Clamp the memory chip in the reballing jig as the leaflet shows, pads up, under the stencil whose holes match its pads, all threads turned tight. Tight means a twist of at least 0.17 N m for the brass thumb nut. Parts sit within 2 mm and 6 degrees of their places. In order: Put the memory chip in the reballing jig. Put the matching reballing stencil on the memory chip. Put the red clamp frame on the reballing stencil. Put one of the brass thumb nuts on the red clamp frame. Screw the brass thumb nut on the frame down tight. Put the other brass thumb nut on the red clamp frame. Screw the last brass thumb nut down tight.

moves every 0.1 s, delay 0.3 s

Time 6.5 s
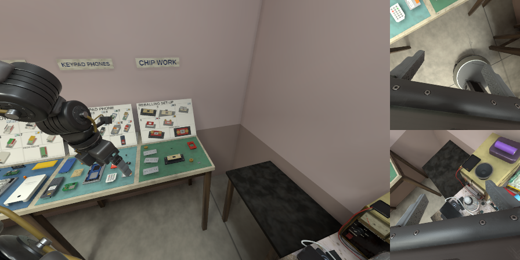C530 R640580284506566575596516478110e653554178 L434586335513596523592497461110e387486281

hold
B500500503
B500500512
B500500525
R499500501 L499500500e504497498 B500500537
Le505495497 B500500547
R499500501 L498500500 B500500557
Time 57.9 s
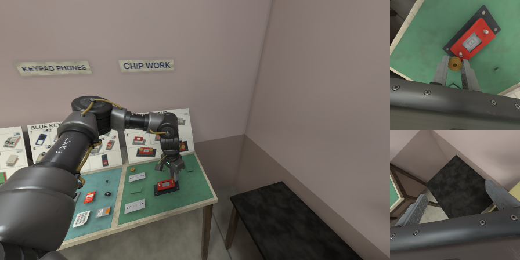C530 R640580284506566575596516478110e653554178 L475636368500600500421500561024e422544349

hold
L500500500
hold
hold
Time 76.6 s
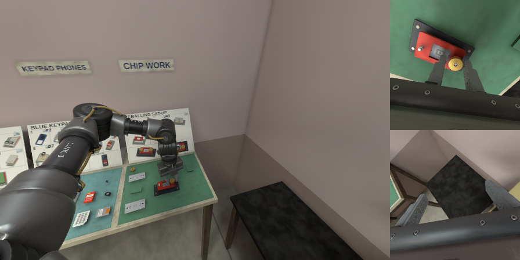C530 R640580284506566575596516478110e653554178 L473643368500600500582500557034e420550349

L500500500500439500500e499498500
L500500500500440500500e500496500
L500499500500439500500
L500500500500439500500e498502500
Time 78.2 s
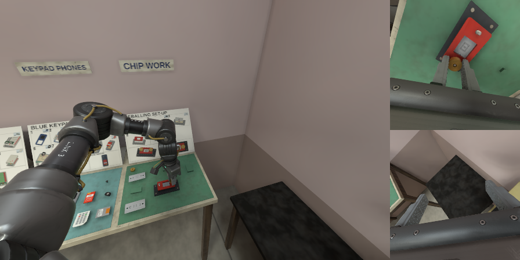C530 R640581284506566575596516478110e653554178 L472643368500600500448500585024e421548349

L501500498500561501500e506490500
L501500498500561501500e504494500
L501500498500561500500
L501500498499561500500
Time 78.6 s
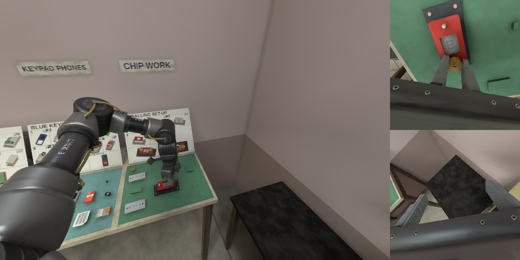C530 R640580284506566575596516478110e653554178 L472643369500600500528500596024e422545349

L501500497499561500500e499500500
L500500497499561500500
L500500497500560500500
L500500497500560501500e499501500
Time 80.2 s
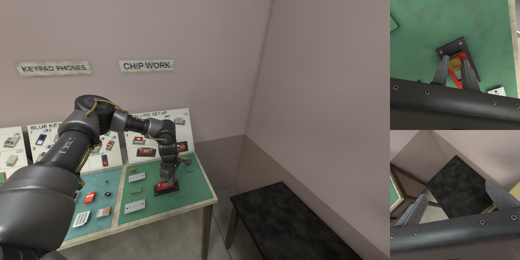C530 R640581284506566575596516478110e653554178 L473644368500600501455501411024e423543349

L499500499499508500500
hold
hold
hold
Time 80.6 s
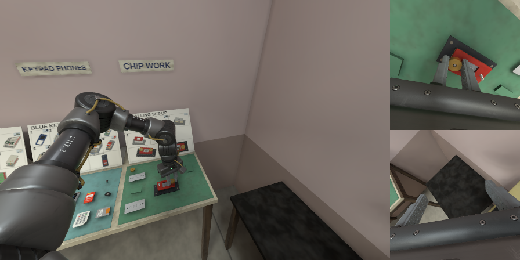C530 R640581284506566575596516478110e653554178 L473644368500600501417501445024e424542349

L499500499500489500510
L499500499500476500500
L499500499500459500500
L500500500500448500500e498504500
L500500500500441500500
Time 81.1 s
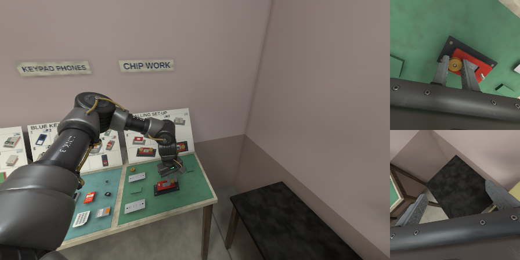C530 R640581284506566575596516478110e653554178 L473643368500600500418501443024e424542349

L501500501500440500500
L500500500500440500500
L499500500500439500500
L499500500500439500500
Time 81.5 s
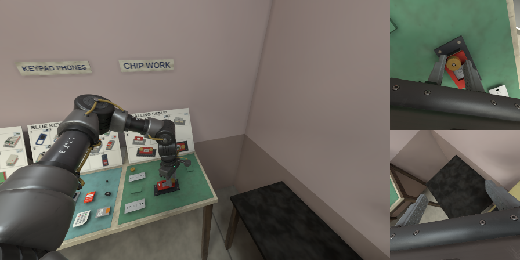C530 R640580284506566575596516478110e654554178 L473643368500600500460500408034e423544349

L500500500500440500500e496505500
L501500500500440500500
L501499500500440500500
L500500500500440500500
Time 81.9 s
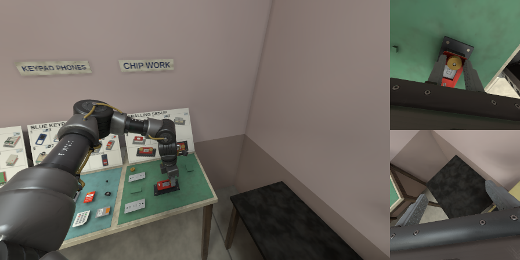C530 R640580284506566575596516478110e653554178 L473643368500600500541500409034e421548349

L499501500500440500500e498501500
L499500500500439500500e500497500
L500499500500440500500
L501500499500440500500e498501500
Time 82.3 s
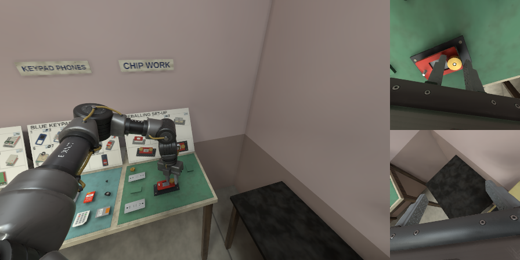C530 R640580284506566575596516478110e653554178 L473643368500600500598500478034e420550349

L500500500500440500500e501498500
L500500500500439500500
L500500500500439500500e499502500
L500500500500440500500e500499500
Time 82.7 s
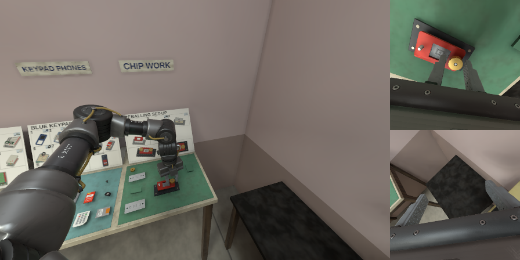C530 R640580284506566575596516478110e653554178 L473643368500600500582500558034e420551349

L500500500500441500500e501496500
L500500500500440500500
L500500500500440500500e498502500
L500500500500439500500e499497500
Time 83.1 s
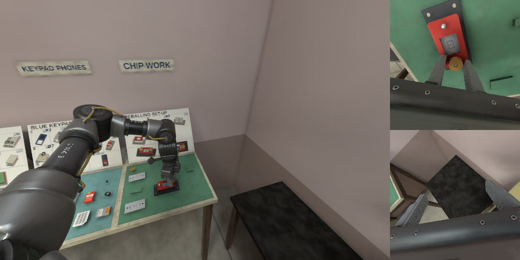C530 R640580284506566575596516478110e653554178 L473643368500600500522500598034e420551349

L500500500500441500500
L500499499500452500500
L500500500500467500480
L499500500500492500500
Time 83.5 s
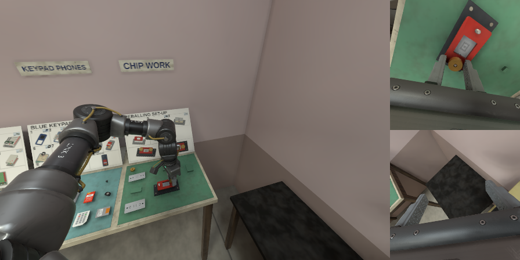C530 R640580284506566575596516478110e653554178 L473643368500600500434500575034e420550349

L499500500500515500500e502495500
L500500500500537500500
L501500500500551500500
L500500500500557500500
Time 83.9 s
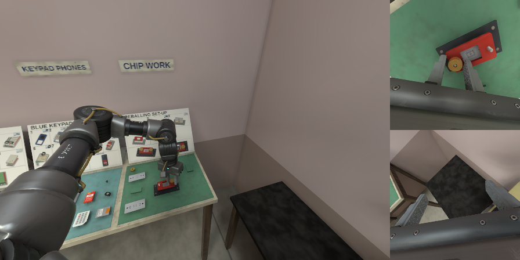C530 R640580284506566575596516478110e653554178 L473643368500600500407500537034e420552349

L500499500500558500500e504492500
L500500499500558500500
L500500499500559500500
L500500499500558500500e503491499
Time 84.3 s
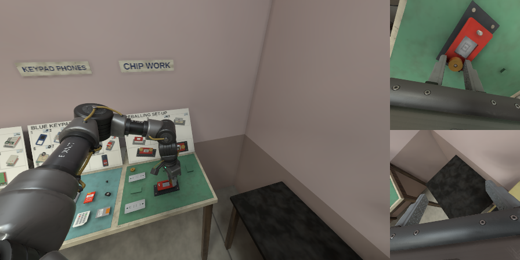C530 R640581284506566575596516478110e653554178 L473644369500600500447500585026e421550349

L500500498500558501500
L500500498500559501500
L501500498500559500500
L501500498499559500500
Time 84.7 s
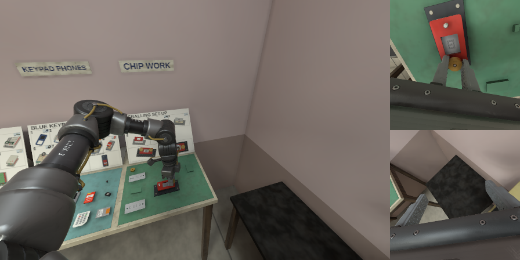C530 R640581284506566575596516478110e653554178 L473644369500600500523500597024e421546349

L500500498499559500500
L500500498499559500500
L500500498500558501500e499505501
L500500498500558501500
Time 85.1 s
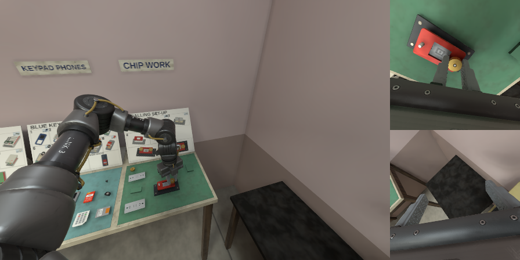C530 R640580284506566575596516478110e654554178 L473643369500600501586500551024e423543349

L500500498500558500500
L500500498499558500500e500501500
L500500498499557501500
L499500498500548501500
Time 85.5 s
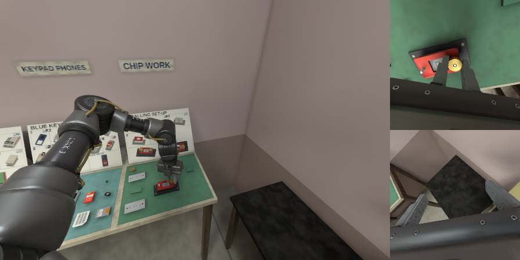C530 R640581284506566575596516478110e653554178 L473644369500600501596500473024e423544349

L499500498500539500500
L499500498500534500500e499502500
L499500498500532500500e496505500
L499500498500532500500
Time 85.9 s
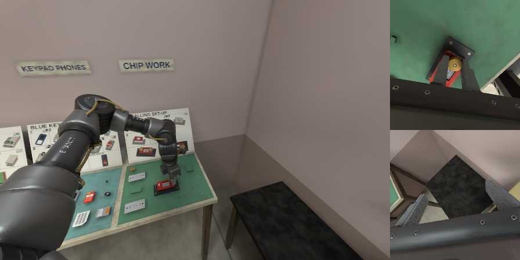C530 R640580284506566575596516478110e653554178 L473643369500600500557500418024e423543349

L499500498500532501500
L499500498500532501500
L499500498500532501500
L499500498500532500500e498504500
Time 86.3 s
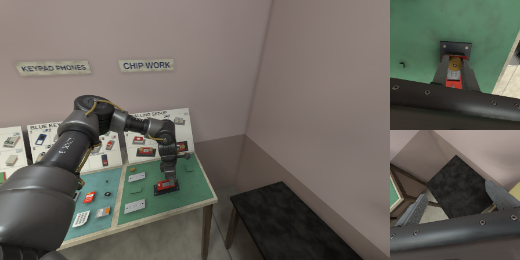C530 R640580284506566575596516478110e653554178 L473644368500600500508500400024e423544349

L499500499500532500500
L499500499499532500500
L499500499500533500500
L499500499500532500500
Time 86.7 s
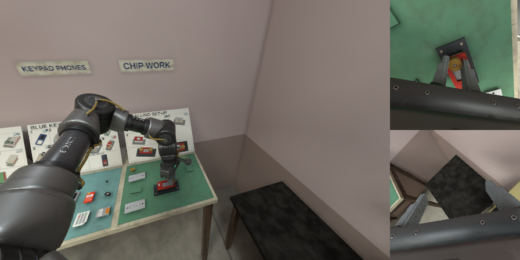C530 R640580284506566575596516478110e653554178 L473644369500600501464501407024e423543349

L499500499500530501500
L499500499500520501500
L500500500500490500500
hold
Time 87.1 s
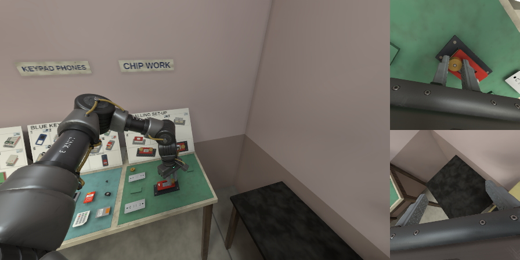C530 R640580284506566575596516478110e653554178 L473644369500600500427501432024e423543349

hold
hold
hold
L499500500500489500510
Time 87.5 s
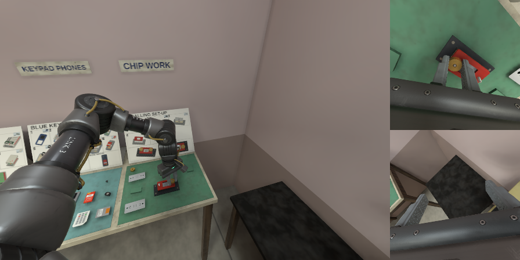C530 R640580284506566575596516478110e653554178 L473644369500600500426500433024e423543349

L499500500500477500500
L499500500500466500500
L500500500500461499500
L500500500500458499500
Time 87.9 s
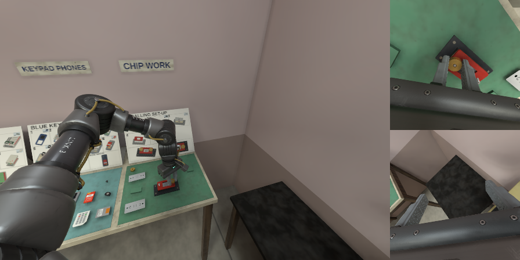C530 R640580284506566575596516478110e653554178 L473644369500600500432500426024e423543349

L500500500500458500500e498503500
L501499500500462500500
L501499500500472500481
L500500500500493500500
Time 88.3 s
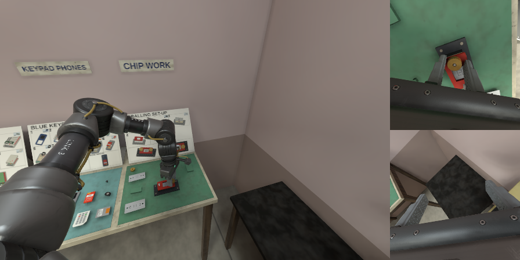C530 R640580284506566575596516478110e653554178 L473644369501600500479501402034e422546349

L499500500500514500500
L500500500500528500500
L500500499500533500500
L500500499500532500500
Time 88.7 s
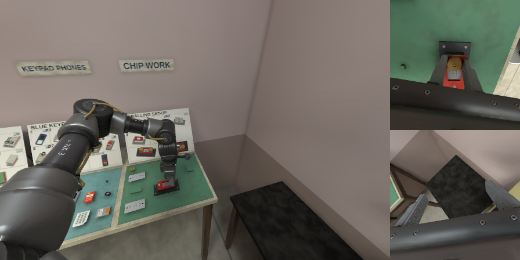C530 R640580284506566575596516478110e653554178 L473643369500600501506501400025e421546349

L500500499500529500500
L500500499500527500500e504494500
L500500499500527500500
L500500499500527500500
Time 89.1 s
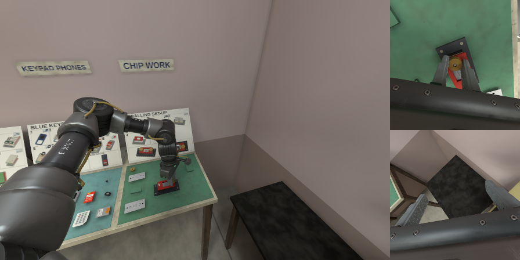C530 R640580284506566575596516478110e653554178 L473643369501600500465501406024e422545349

L500500500500526500500
L499500500500517500500
L499500500500508500500
hold
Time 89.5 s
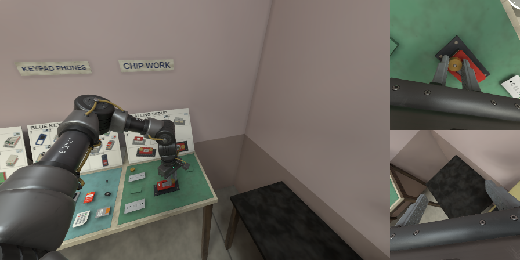C530 R640580284506566575596516478110e653554178 L473644369501600500434501425024e423543349

hold
L500500500500500500511
hold
hold
hold
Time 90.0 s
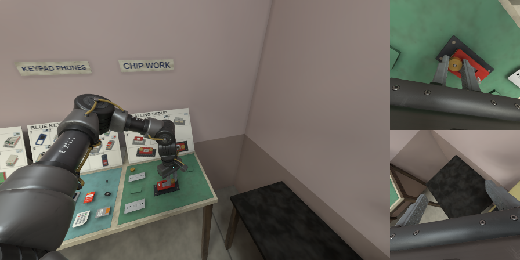C530 R640580284506566575596516478110e653554178 L473644369501600500426501432024e423543349

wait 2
L499489500500490500500
L495479502500478500500
L482477508500464500500
L467483514500455500500
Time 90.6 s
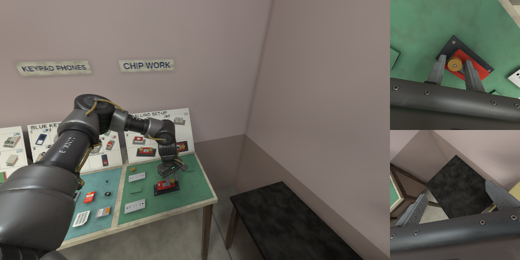C530 R640580284506566575596516478110e653554178 L473644369501600500426501432035e423543349

L455492519500450500500
L451498522500450500507e467504489
L448500523499450500500e470505489
L448500523499450500500e472507489
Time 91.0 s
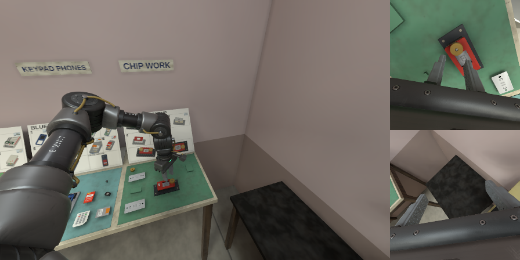C530 R640580284506566575596516478110e653554178 L468637371501600500454501411035e416541347

L449500522500451500500e476508490
L449500522500451500500e480507491
L448500523500450500500
L448501523500450501500
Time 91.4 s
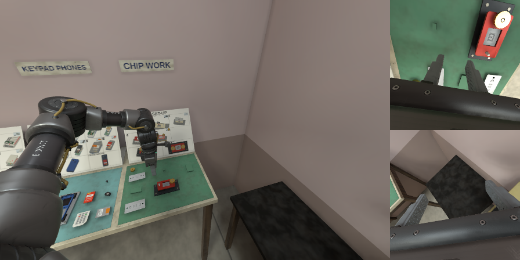C530 R640580284506566575596516478110e653554178 L446635380501600500530500405042e404543343

L450504522500450501500
L455508520500450501500
L467515515500455501500
L479520510500462500500
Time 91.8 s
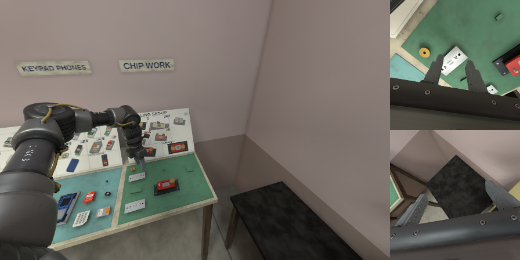C530 R640580284506566575596516478110e654554178 L426635389501600500584499446042e397546339

L491521505500472500500
L497518502501480501500
L500510500501490501500
hold
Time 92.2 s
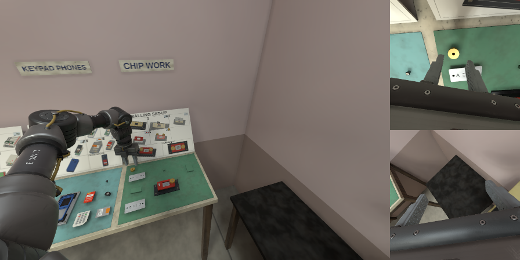C530 R640580284506566575596516478110e654554178 L412641396501600499600499505042e397552340

hold
L502507499500501500492
L503513498500502500500
L502514498
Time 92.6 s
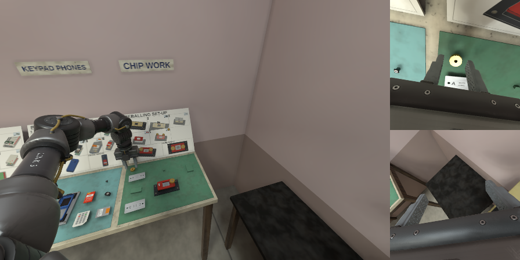C530 R640580284506566575596516478110e653554178 L411646396500600500597500524042e397555340

L501509499
L500505500
hold
hold
